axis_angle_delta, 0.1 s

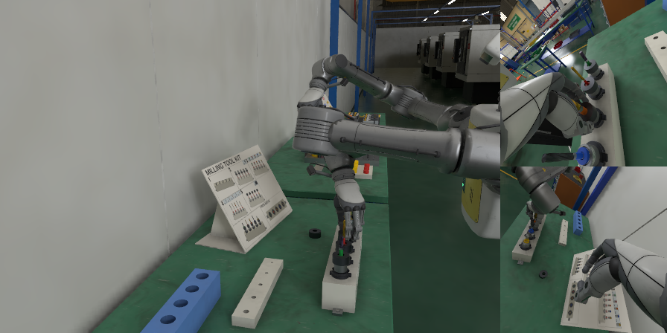R 587 -388 355, 0 0 -100, 40 92 0, 8, tips 17 34 123, 18 68 124, 7 47 80, -11 43 71. L 427 -15 129, -1 0 -100, 47 -88 0, 39, tips 14 -23 134, 25 -78 135, 6 -78 135, -11 -44 66. Base. Camera 341 1155 627, 29 -92 -25, -96 -29 -2

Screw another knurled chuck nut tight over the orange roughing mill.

right position: 0.0 -0.1 0.0; gripper: 0.8; thumb: 0.0 0.0 0.0; index: -0.1 0.0 0.0; middle: 0.0 0.0 0.0; ring: 0.0 0.0 0.0
left position: -0.1 0.0 0.0; rotation: 0.02 -0.02 1.00 11.4; gripper: 4.1; thumb: 0.0 0.1 0.0; index: 0.0 -0.1 0.0; middle: 0.0 -0.1 0.0; ring: 0.0 0.0 0.0
base: 0.0 0.0 0.0
